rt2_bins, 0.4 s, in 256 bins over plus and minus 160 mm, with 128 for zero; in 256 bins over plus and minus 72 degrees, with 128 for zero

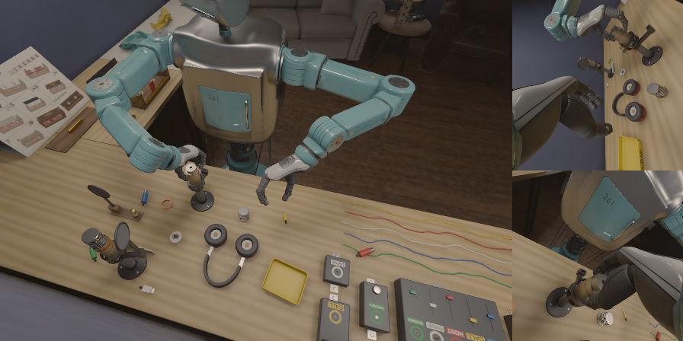R 438 -15 193, 0 0 -100, -95 30 0, 45, tips 15 17 125, 21 77 126, 4 77 125. L 487 268 231, 39 2 -92, -44 88 -17, 42, tips 15 -18 125, 21 -75 126, 4 -76 125. Base. Camera 834 302 823, -58 -15 -80, -26 97 0

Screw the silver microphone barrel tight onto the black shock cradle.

0 128 128 128 128 128 128 171 128 132 128 128 121 128 128 122 128 128 128 128 128 128 128 142 128 128 128 128 128 128 128 128 128 128 128 128
